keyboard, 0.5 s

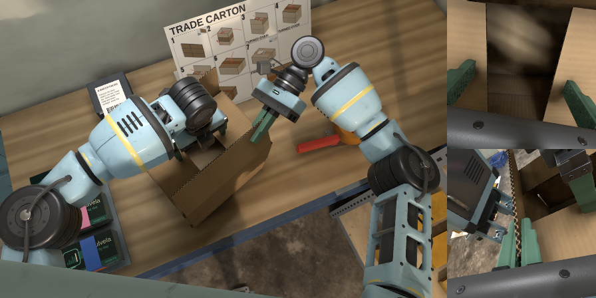R 63 697 284, -54 43 -72, -61 39 69, 3. L -61 748 288, 0 100 1, 83 -1 55, 110. Base. Camera 967, -1 94 34, 100 1 0

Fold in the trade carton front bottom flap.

R> a13 f13 w14 k15 l13 x3
